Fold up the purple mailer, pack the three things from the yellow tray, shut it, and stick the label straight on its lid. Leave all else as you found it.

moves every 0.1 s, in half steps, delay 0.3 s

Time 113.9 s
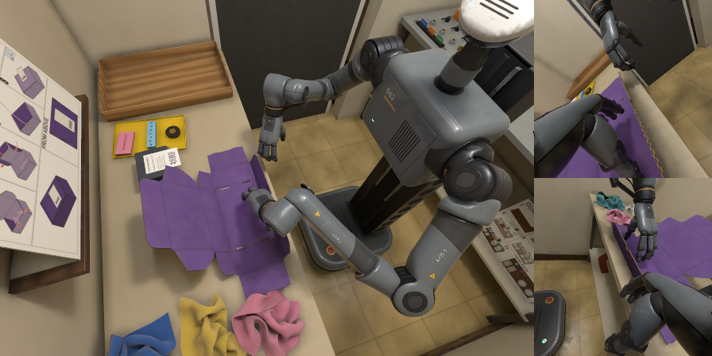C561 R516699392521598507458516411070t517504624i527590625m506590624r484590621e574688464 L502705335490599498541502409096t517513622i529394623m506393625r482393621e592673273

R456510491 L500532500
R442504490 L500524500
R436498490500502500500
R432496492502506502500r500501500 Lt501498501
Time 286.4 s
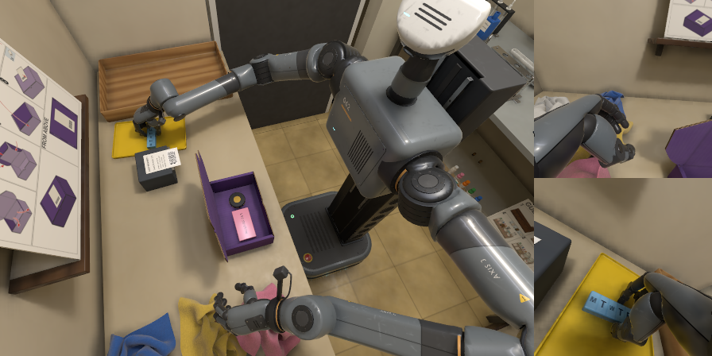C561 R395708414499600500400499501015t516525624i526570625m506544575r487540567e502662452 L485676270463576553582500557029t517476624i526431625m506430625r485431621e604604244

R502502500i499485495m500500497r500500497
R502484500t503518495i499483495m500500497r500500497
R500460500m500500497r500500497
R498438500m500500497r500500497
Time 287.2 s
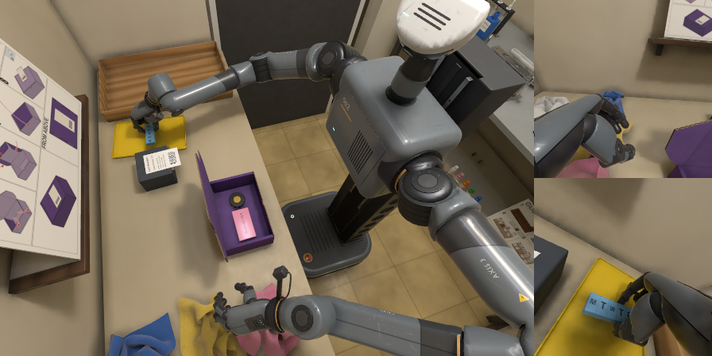C561 R395700414500600500400500501013t515527623i525568624m506544569r487540561e502659453 L484676271463576553582500557029t517476624i526431625m506430625r485431621e604604244

hold
R504498500
R534484503500500496500t505517496m500501498r500501499
R570466508502498492500
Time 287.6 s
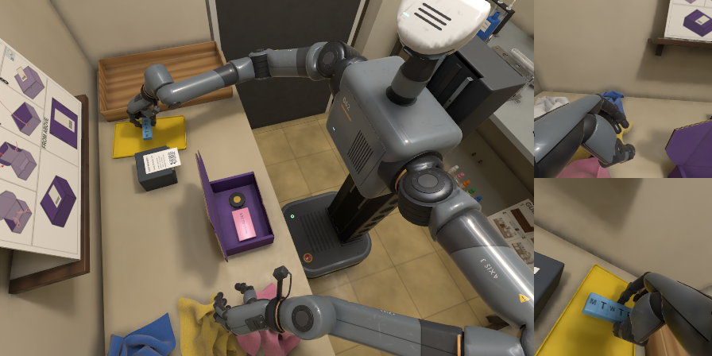C561 R395695414500600500400500501013t515527623i525568625m506544566r487540558e501658454 L484676270463576553582500557029t517476624i526431625m506430625r485431621e604604244

R592460505502498492500
R600462499502498490500e542482557
R602472485504496488500e537486545
R597482471504496490500e533496531
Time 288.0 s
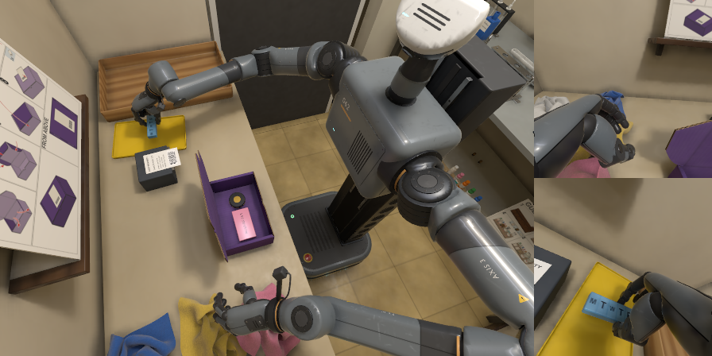C561 R403691415503600501400503500014t516526623i525568625m506545563r487542557e505657459 L484676270463576553582500557029t517476624i526431625m506430625r485431621e604604244

R597488463502498490500e527500521
R599494459502498488500e520500515
R597496455502498488500
R595496449502498490500
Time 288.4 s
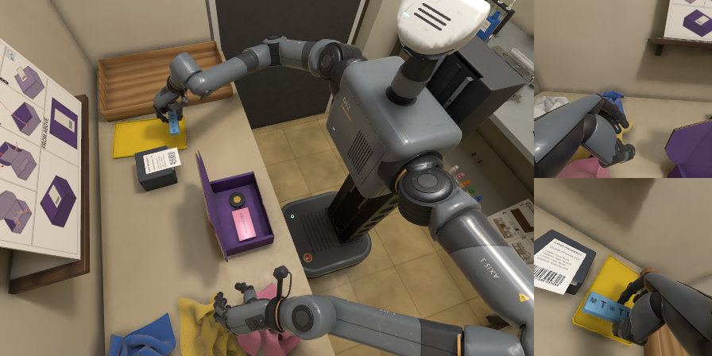C561 R425685412508600503400508498014t516526623i525568625m506545563r487542557e514655469 L484676271463576553582500557029t517476624i526431625m506430625r485431621e604604244

R590496441502496492500
R584498433502496492500
R580500428
R578500424500498494500
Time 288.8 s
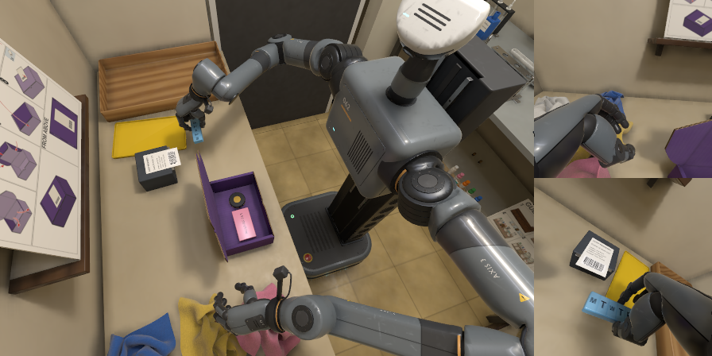C561 R447683403515599505401515497014t516526623i525568625m506545563r487542557e518656472 L484676271463576553582500557029t517476624i526431625m506430625r485431621e604604244

R572500420500496496500
R563500414
R551502406498498502500
R539502401498498506500
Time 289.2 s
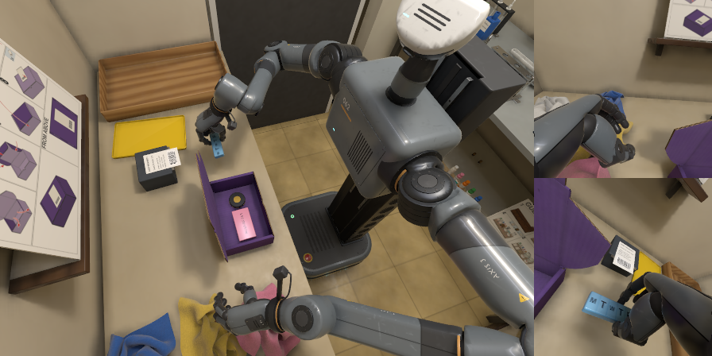C561 R465683388518598506402518495014t516526623i525568625m506545563r487542557e514660467 L484676271463576553582500557029t517476624i526431625m506430625r485431621e604604244

R533502399498496508500
R531502397496496508500e459510411
R529506397494498510500e465506411
R529508399494498512500e473502409
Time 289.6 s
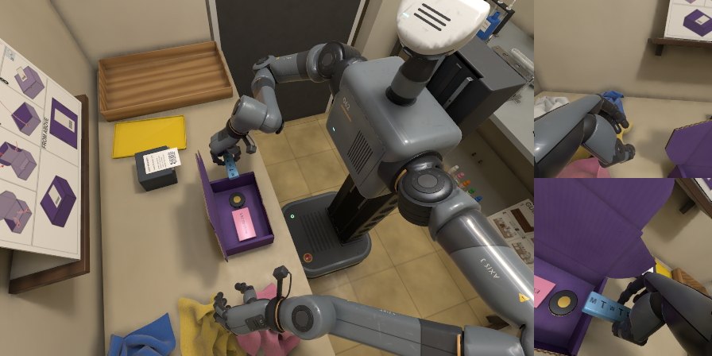C561 R477683368516599505402516493014t516526623i525568625m506545563r487542557e504666451 L484676271463577553582500557029t517476624i526431625m506430625r485431621e604604244

R527516401494500514500e481502415
R525528405494500516500e490502420
R518556431494500512500e503510452
R509584466e514518490
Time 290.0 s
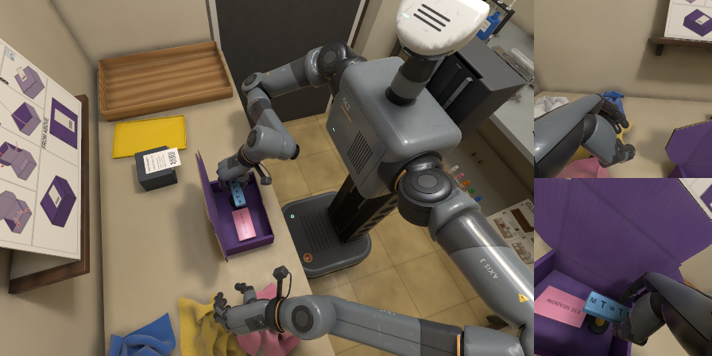C561 R484685342507600503401507491014t516526623i525568625m506545563r487542557e496667425 L484676270463577553582500557029t517476624i526431625m506430625r485431621e604604244

R502582490
R500560502t503514496i499485496r500501500
R500532504500498500500t501506499i499494499
R500512502t500499500i500501500r500499500
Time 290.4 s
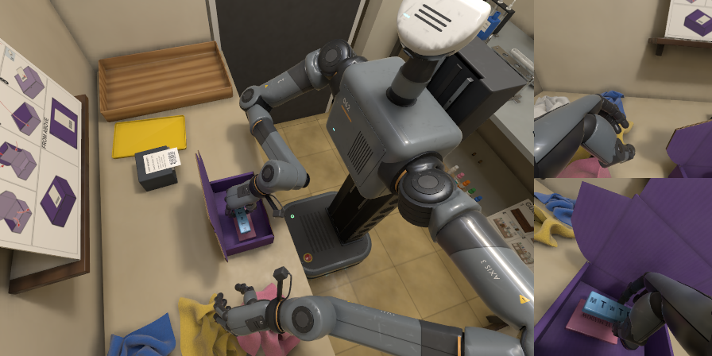C561 R487696329500600500400500491014t516526623i525568625m506545563r487542557e496669419 L485676270463576553582500557029t517476624i526431625m506430625r485431621e604604244

Rt500499500r500499500
Rt500499500i500502500
Rt500498500i500502500
Rt500495500i500505500m500500501
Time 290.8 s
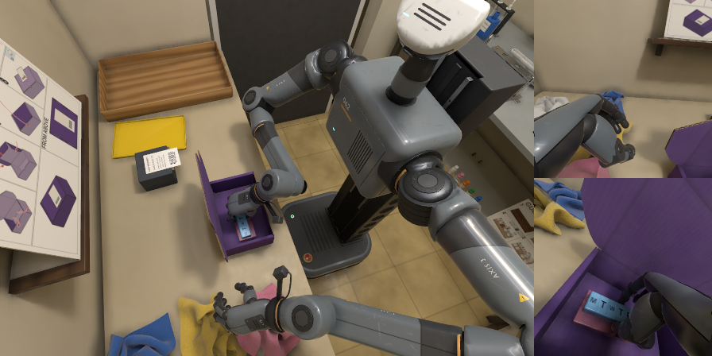C561 R487704329500600500400500491015t516525623i526569625m506545563r487542557e498671420 L484676271463576553582500557029t517476624i526431625m506430625r485431621e604604244

Rt501493500i501507500m500499505r500499505
Rt501493500m500500506r500498506
Ri500501500m500500506r500499507
R500500500m500500506r500500505
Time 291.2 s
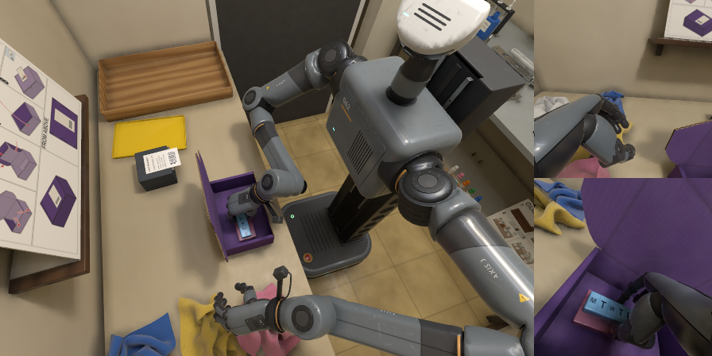C561 R487704329500600500400500491021t516522623i526573625m506545564r487541557e498671421 L484676270463576553582500557029t517476624i526431625m506430625r485431621e604604244

Rt500500501m500499505
Rt500501500m500499504r500500502
hold
Rm500500501
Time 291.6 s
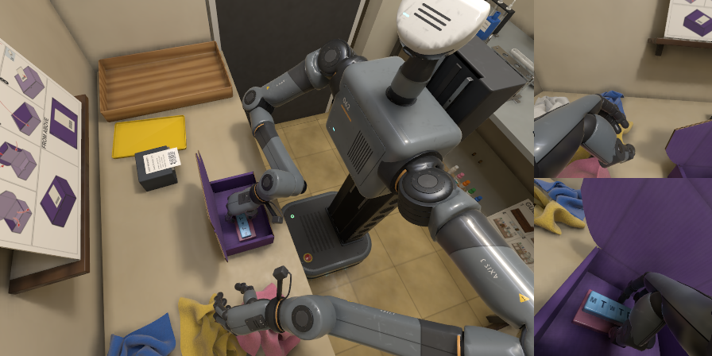C561 R487705329500600500400500491027t517516624i526576625m506544573r487540566e498671421 L484676270463576553582500557029t517476624i526431625m506430625r485431621e604604244

hold
R500492500e498492500 L500492500e500494500
R500478500e500478500 L500478500e500478500
R500462500e500464500 L500462500e500464500
R502452502e500458500 L502450502e504456502
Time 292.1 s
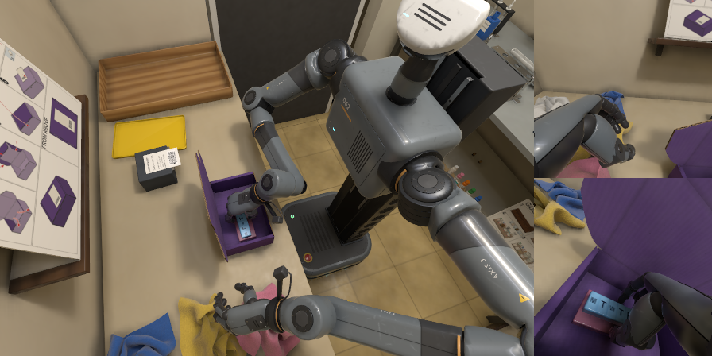C561 R487704329500600500400500491026t517517623i526575625m506544575r487540567e498671421 L484676270463576553582500557029t517476624i526431625m506430625r485431621e604604244

R500448502e498456500 L502448502e504456502
R500456500e500458500 L500454500e502458500
R500460500e500458500 L498460498e498460500
R500468500e502460502 L500468498e496462498
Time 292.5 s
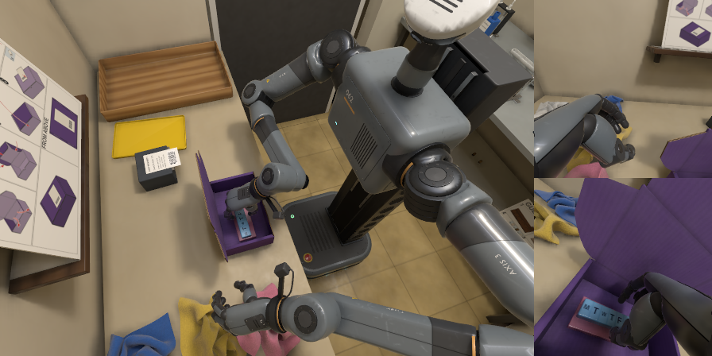C561 R487695329500600500400500491026t517517623i526575625m506544575r487540567e498664420 L485667271463576553582500557029t517476624i526431625m506430625r485431621e604597244

R500484500e502472502 L500482500e494474498
R500496500
hold
hold
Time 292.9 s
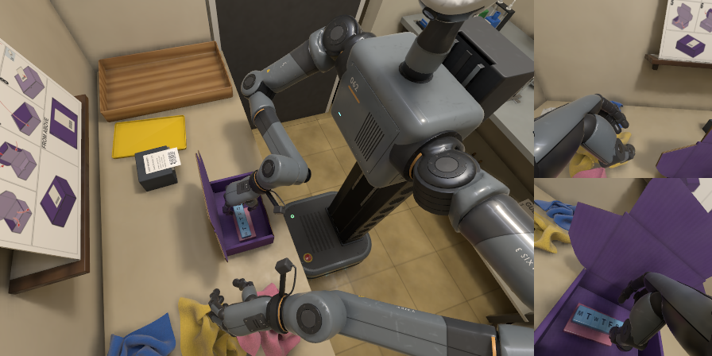C561 R487687329500600500400500491026t517517623i526575625m506544575r487540567e498655421 L484659270463576553582500557029t517476624i526431625m506430625r485431621e604588244

hold
hold
hold
hold
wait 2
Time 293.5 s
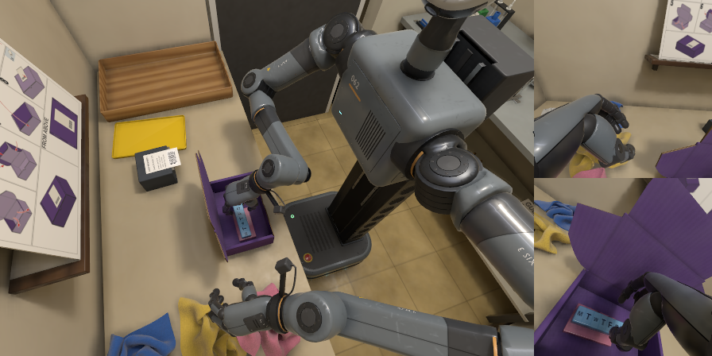C561 R487687329500600500400500491026t517517623i526575625m506544575r487540567e498654421 L484659270463576553582500557029t517476624i526431625m506430625r485431621e604587244

hold
B495500500
B482500500
B470500500
B466500501
B472500501
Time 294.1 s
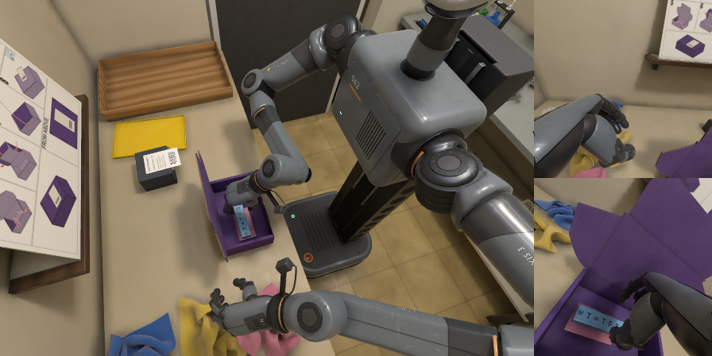C561 R488688329500600500400501491026t517517623i526575625m506544575r487540567e499654421 L485659271463577553582500557029t517476624i526431625m506430625r485431621e605587244

B487500500
hold
hold
hold
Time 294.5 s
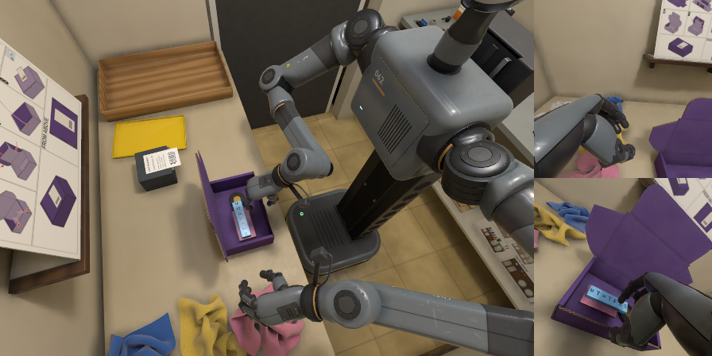C561 R503686334499600500400499490026t517517623i526575625m506544575r487540567e511654425 L500658275462576553582501557029t517476624i526431625m506430625r485431621e617587248

hold
hold
hold
hold
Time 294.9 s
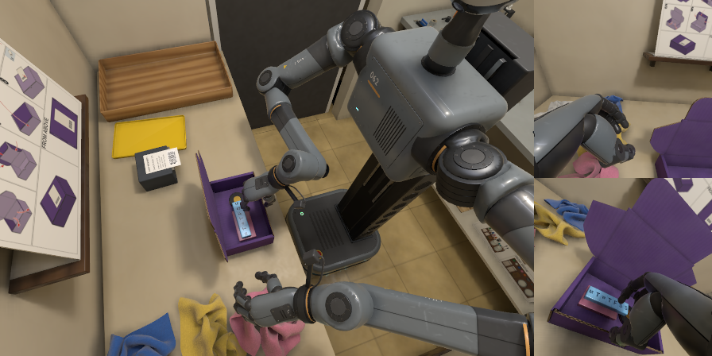C561 R500688333500600500400500491026t517517623i526575625m506544575r487540567e512654425 L497659274463576553582500557029t517476624i526431625m506430625r485431621e617587248

hold
hold
hold
hold
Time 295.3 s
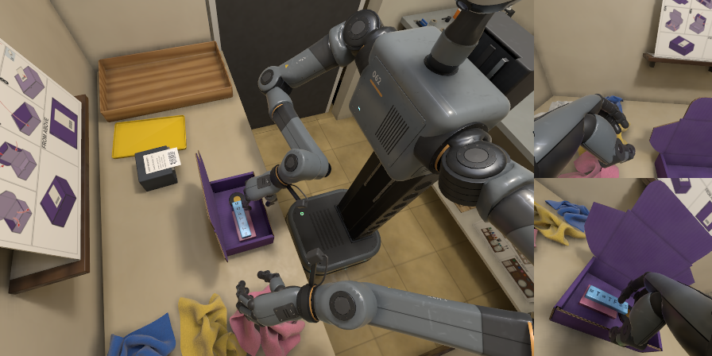C561 R500687333500600500400500490026t517517623i526575625m506544575r487540567e512654425 L498659275463576553582500557029t517476624i526431625m506430625r485431621e618587248

hold
hold
hold
hold
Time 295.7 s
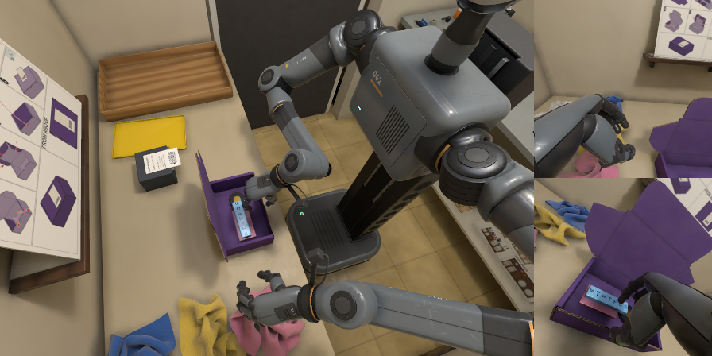C561 R501687333500600500400500490026t517517623i526575625m506544575r487540567e512654425 L498659275463576553582500557029t517476624i526431625m506430625r485431621e617587248

Rt500498501i500504501m500500503r500500501
Rt500489502i501513502m500501518r500499512
Rt500479500i502520501m500520539r500508535
Rt500476498i502524497m500550543r497541551
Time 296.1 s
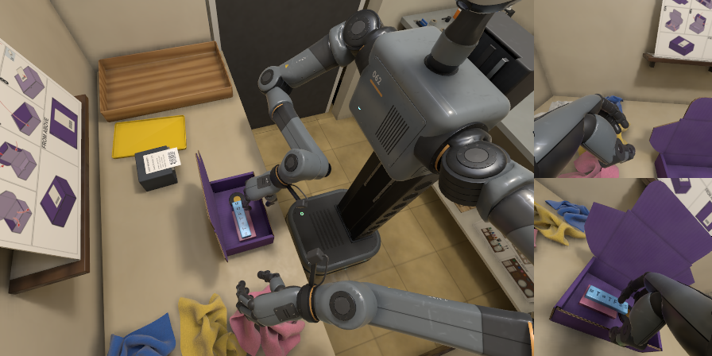C561 R501687333500600500400500490026t517517623i526576625m506544575r487540567e512654425 L498659275463576553582500557029t517476624i526431625m506430625r485431621e617587248

Rt500481497i502517497m500559528r496559540
Rm500542509r496551517
Rm500519500r497530500
Rr499514498
